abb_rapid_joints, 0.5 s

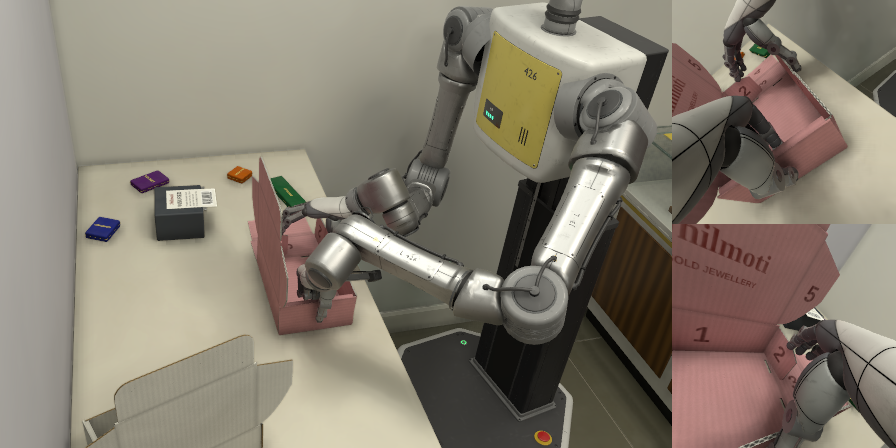R joints 8 0 -42 107 -46 -103 81, 512 -111 59, 24 -7 -97, 64 -74 21, 104, tips 8 -21 127, 25 122 129, 7 124 129, -12 124 125. L joints 48 40 -58 99 85 -64 -45, 575 76 45, 3 3 -100, 18 98 3, 1, tips 16 -37 134, 18 -59 133, 7 -49 64, -11 -47 60. Torso joints 774. Base. Camera 1066 1034 1037, -39 -72 -58, -90 43 7
T_ROB_R: MoveAbsJ [8.1,-0.3,-42.3,107.1,-45.8,-102.7,80.9], vmax, fine, tool0;
T_ROB_R: g_MoveTo 103.7;
T_ROB_R: Set_thumb [7.5,-21.2,126.6];
T_ROB_R: Set_index [24.6,122.2,128.6];
T_ROB_R: Set_middle [6.9,123.9,128.5];
T_ROB_R: Set_ring [-11.8,123.8,124.9];
T_ROB_L: MoveAbsJ [48.3,39.8,-57.7,99.3,84.5,-63.9,-44.5], vmax, fine, tool0;
T_ROB_L: g_MoveTo 1.2;
T_ROB_L: Set_thumb [16.3,-36.6,133.6];
T_ROB_L: Set_index [17.9,-58.7,132.8];
T_ROB_L: Set_middle [7.2,-49.2,64.3];
T_ROB_L: Set_ring [-11.1,-46.7,60.1];
Set_torso [773.8];
Set_base [0.0,0.0,0.0];

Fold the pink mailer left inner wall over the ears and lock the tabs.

T_ROB_R: MoveAbsJ [8.0,-0.5,-42.2,107.4,-45.5,-102.9,80.8], vmax, fine, tool0;
T_ROB_R: Set_thumb [7.4,-20.8,126.3];
T_ROB_R: Set_index [24.3,116.7,131.2];
T_ROB_R: Set_middle [6.2,123.7,128.6];
T_ROB_R: Set_ring [-11.7,123.9,124.8];
T_ROB_L: MoveAbsJ [47.8,39.7,-57.4,98.9,85.0,-63.4,-45.2], vmax, fine, tool0;
T_ROB_L: g_MoveTo 0.0;
T_ROB_L: Set_thumb [17.4,-49.0,130.6];
T_ROB_L: Set_index [18.9,-54.7,131.8];
T_ROB_L: Set_middle [7.1,-48.8,67.7];
T_ROB_L: Set_ring [-11.0,-46.7,60.0];
